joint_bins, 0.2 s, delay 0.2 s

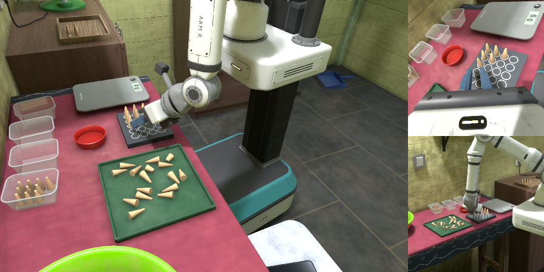R joints -38 52 121 -81 52 6, 492 116 49, 44 -64 -63, -89 -42 -20, 18. Torso joints 486. Base. Camera 715 721 506, -46 -64 -62, -83 56 4

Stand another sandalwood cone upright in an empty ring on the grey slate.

123 133 114 144 137 181 43 128 128 128 128
